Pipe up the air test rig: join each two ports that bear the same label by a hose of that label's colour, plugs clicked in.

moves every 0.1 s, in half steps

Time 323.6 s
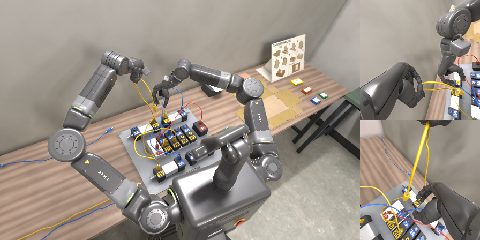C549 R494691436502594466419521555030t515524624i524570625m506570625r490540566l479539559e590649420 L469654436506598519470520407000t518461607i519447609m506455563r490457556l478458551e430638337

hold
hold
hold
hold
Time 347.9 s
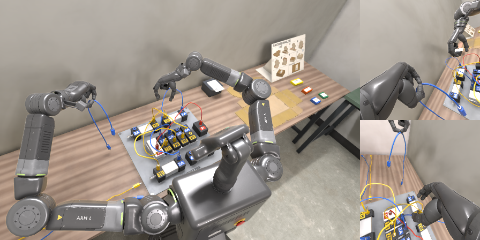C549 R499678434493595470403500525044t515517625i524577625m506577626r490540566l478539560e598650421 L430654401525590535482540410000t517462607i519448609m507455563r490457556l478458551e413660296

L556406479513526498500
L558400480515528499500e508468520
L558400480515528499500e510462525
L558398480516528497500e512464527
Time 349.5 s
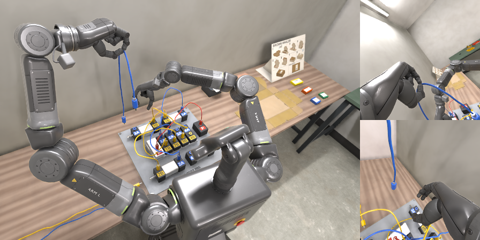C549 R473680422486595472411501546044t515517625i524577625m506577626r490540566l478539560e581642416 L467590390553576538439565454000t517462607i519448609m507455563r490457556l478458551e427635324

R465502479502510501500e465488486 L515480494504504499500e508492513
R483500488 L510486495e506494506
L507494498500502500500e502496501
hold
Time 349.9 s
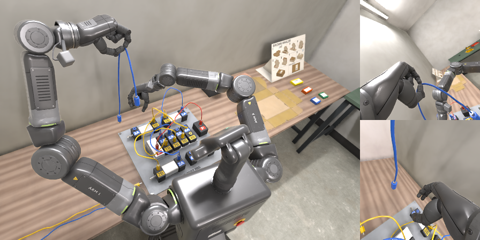C549 R469681420485595473413500549044t515517625i524577625m506577626r490540566l478539560e576641414 L468588390554575538439566456000t517462607i519448609m507455563r490457556l478458551e428634326

L504498499
hold
hold
hold
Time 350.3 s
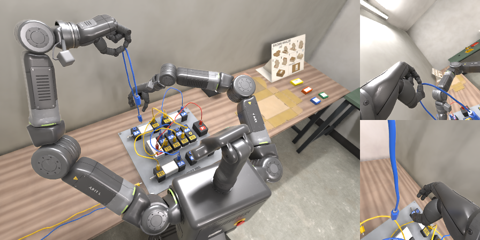C549 R469681420485595473413500549044t515517625i524577625m506577626r490540566l478539560e576641414 L468588390554575538439566456000t517462607i519448609m507455563r490457556l478458551e428634326

L503496497
hold
hold
hold
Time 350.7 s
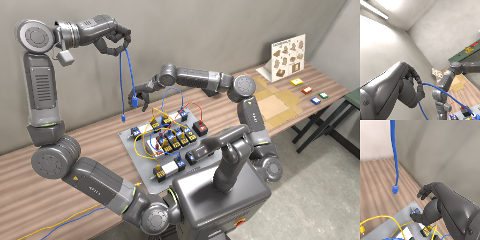C549 R469681420485595473413500549044t515517625i524577625m506577626r490540566l478539560e576641414 L468588390554575538439566456000t517462607i519448609m507455563r490457556l478458551e428634326

R503498499500502500500
hold
hold
hold
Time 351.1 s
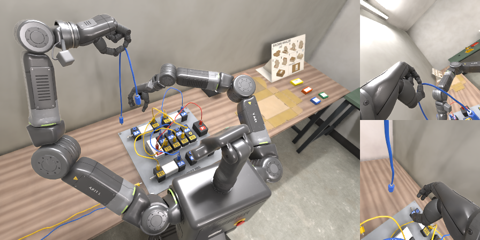C549 R469681420485595473413500550044t515517625i524577625m506577626r490540566l478539560e576641414 L468588390554575538439566456000t517462607i519448609m507455563r490457556l478458551e428634326

hold
hold
hold
hold
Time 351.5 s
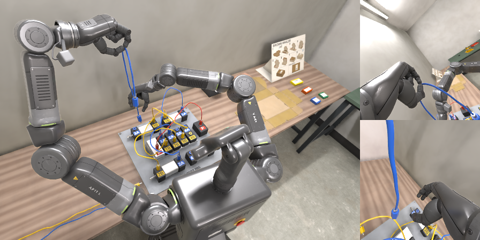C549 R469681420485595473413500550044t515517625i524577625m506577626r490540566l478539560e576641414 L468588390554575538439566456000t517462607i519448609m507455563r490457556l478458551e428634326

hold
hold
hold
hold
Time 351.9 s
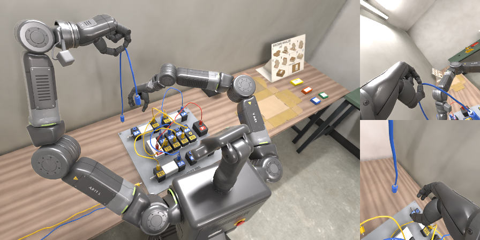C549 R469681420485595473413500550044t515517625i524577625m506577626r490540566l478539560e576641414 L468588390554575538439566456000t517462607i519448609m507455563r490457556l478458551e428634326

hold
hold
hold
hold
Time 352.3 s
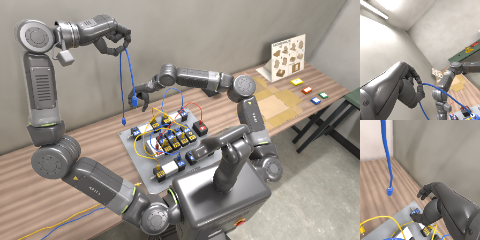C549 R469681420485595473413500550044t515517625i524577625m506577626r490540566l478539560e576641414 L468588390554575538439566456000t517462607i519448609m507455563r490457556l478458551e428634326

hold
hold
hold
hold
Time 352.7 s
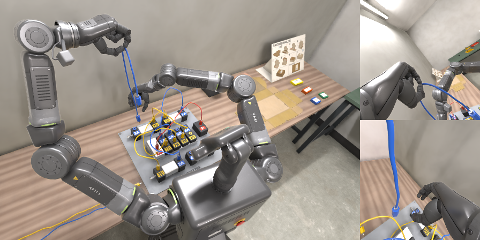C549 R469681420485595473413500550044t515517625i524577625m506577626r490540566l478539560e576641414 L468588390554575538439566456000t517462607i519448609m507455563r490457556l478458551e428634326

hold
hold
hold
hold
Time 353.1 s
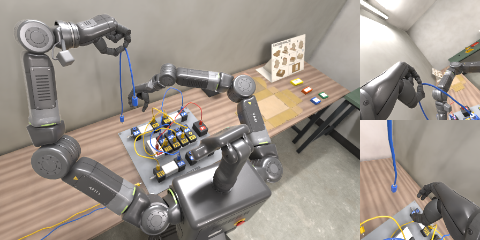C549 R469681420485595473413500550044t515517625i524577625m506577626r490540566l478539560e576641414 L468588390554575538439566456000t517462607i519448609m507455563r490457556l478458551e428634326

hold
hold
hold
hold
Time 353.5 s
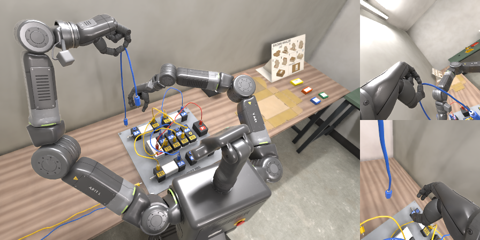C549 R469681420485595473413500550044t515517625i524577625m506577626r490540566l478539560e576641414 L468588390554575538439566456000t517462607i519448609m507455563r490457556l478458551e428634326

hold
hold
hold
hold
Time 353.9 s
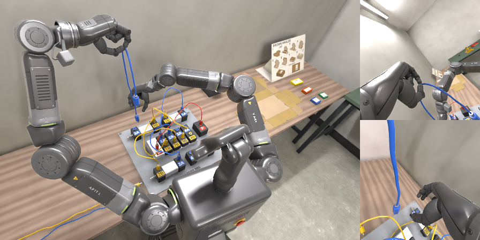C549 R469681420485595473413500550044t515517625i524577625m506577626r490540566l478539560e576641414 L468588390554575538439566456000t517462607i519448609m507455563r490457556l478458551e428634326

hold
hold
hold
hold
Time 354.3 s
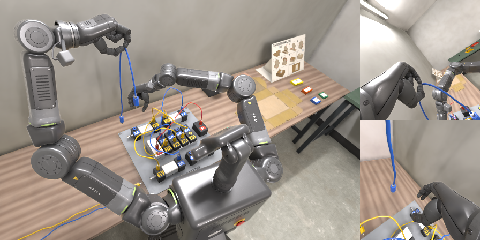C549 R469681420485595473413500550044t515517625i524577625m506577626r490540566l478539560e576641414 L468588390554575538439566456000t517462607i519448609m507455563r490457556l478458551e428634326

hold
hold
hold
hold
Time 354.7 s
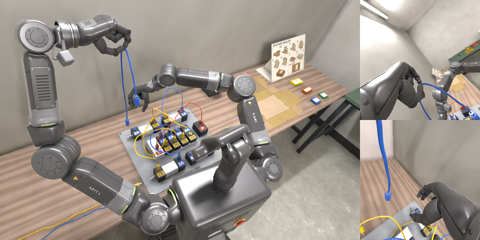C549 R469681420485595473413500550044t515517625i524577625m506577626r490540566l478539560e576641414 L468588390554575538439566456000t517462607i519448609m507455563r490457556l478458551e428634326

hold
hold
hold
hold
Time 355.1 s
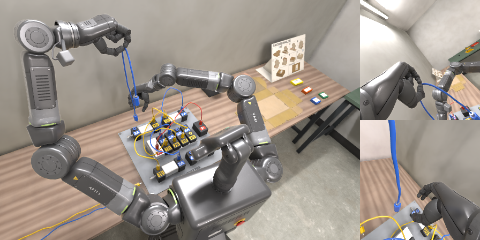C549 R469681420485595473413500550044t515517625i524577625m506577626r490540566l478539560e576641414 L468588390554575538439566456000t517462607i519448609m507455563r490457556l478458551e428634326

hold
hold
hold
hold
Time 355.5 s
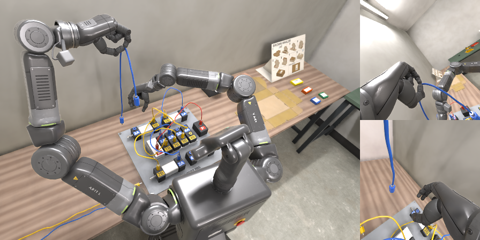C549 R469681420485595473413500550044t515517625i524577625m506577626r490540566l478539560e576641414 L468588390554575538439566456000t517462607i519448609m507455563r490457556l478458551e428634326

hold
hold
hold
hold
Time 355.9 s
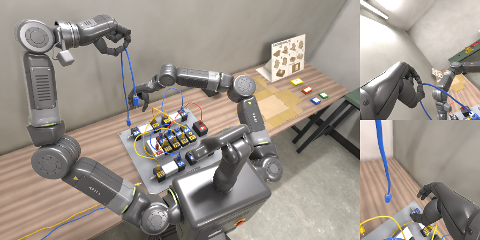C549 R469681420485595473413500550044t515517625i524577625m506577626r490540566l478539560e576641414 L468588390554575538439566456000t517462607i519448609m507455563r490457556l478458551e428634326

hold
hold
hold
hold
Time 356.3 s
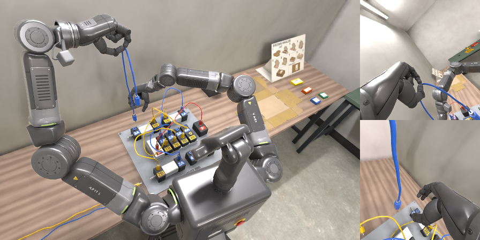C549 R469681420485595473413500550044t515517625i524577625m506577626r490540566l478539560e576641414 L468588390554575538439566456000t517462607i519448609m507455563r490457556l478458551e428634326

hold
R495502477503500499500t500501500i500499500m500499500
R485506457503500497500
R479508440504498495500
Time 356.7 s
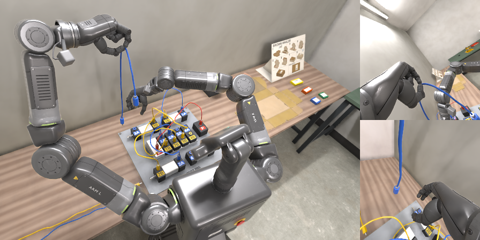C549 R467682415487596474413501550043t515518625i524576625m506576626r490540566l478539560e575639413 L468588390554575538439566456000t517462607i519448609m507455563r490457556l478458551e428634326

R476506436506500494500i500499500m500499500
R477502439
R479496446503500499500
R480490455
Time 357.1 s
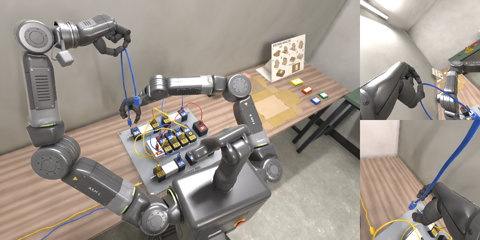C549 R462683402489597477413502550042t515518625i524575625m506575625r490540566l478539560e569635408 L468588390554575538439566456000t517462607i519448609m507455563r490457556l478458551e428634326

R482488462
R485488469
R488490473
R490490480500500500500
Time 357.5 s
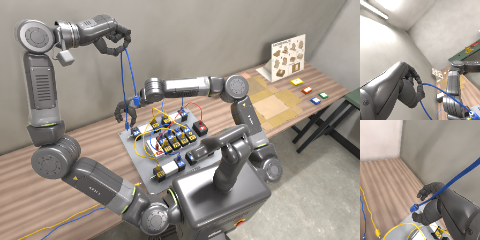C549 R458681396489597477413502550042t515518625i524575625m506575625r490540566l478539560e564633405 L468588390554575538439566456000t517462607i519448609m507455563r490457556l478458551e428634326

R493492483e486508497
hold
hold
hold
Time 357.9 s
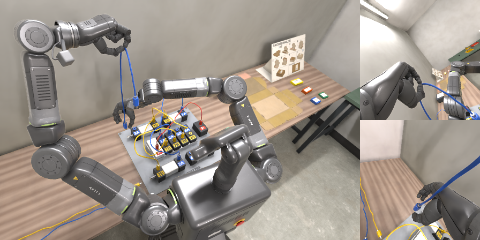C549 R457680395489597477413502549042t515518625i524575625m506575625r490540566l478539560e563634405 L468588390554575538439566456000t517462607i519448609m507455563r490457556l478458551e428634326

hold
hold
hold
hold
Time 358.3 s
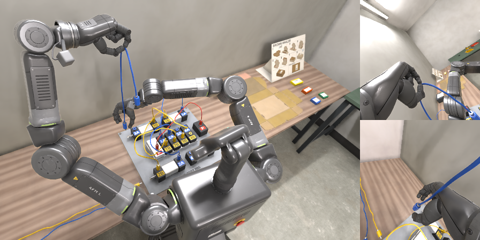C549 R457680395489597477413502549042t515518625i524575625m506575625r490540566l478539560e563634405 L468588390554575538439566456000t517462607i519448609m507455563r490457556l478458551e428634326

hold
hold
hold
hold
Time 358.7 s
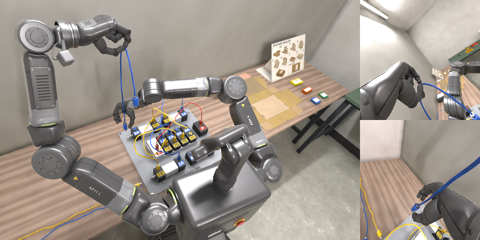C549 R457680395489597477413502549042t515518625i524575625m506575625r490540566l478539560e563634405 L468588390554575538439566456000t517462607i519448609m507455563r490457556l478458551e428634326

hold
hold
hold
hold
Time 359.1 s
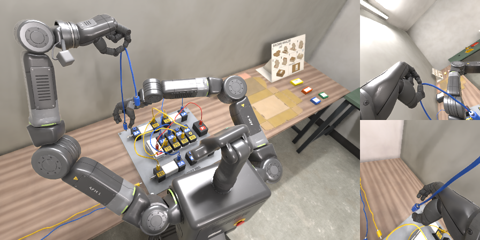C549 R457680395489597477413502549042t515518625i524575625m506575625r490540566l478539560e563634405 L468588390554575538439566456000t517462607i519448609m507455563r490457556l478458551e428634326

hold
hold
hold
hold
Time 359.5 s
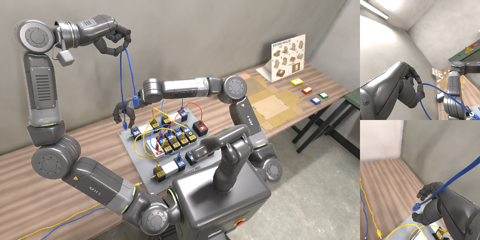C549 R457680395489597477413502549042t515518625i524575625m506575625r490540566l478539560e563634405 L468588390554575538439566456000t517462607i519448609m507455563r490457556l478458551e428634326

hold
hold
hold
hold
